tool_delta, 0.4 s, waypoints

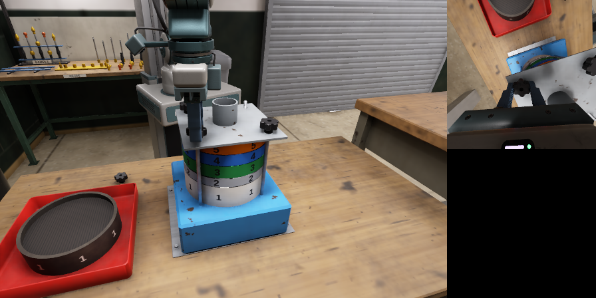R -48 188 398, 1 100 0, -1 0 100, 33. Base. Camera 461, 0 50 87, 100 -1 0

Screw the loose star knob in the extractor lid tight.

R502501499501501602467 B500500500
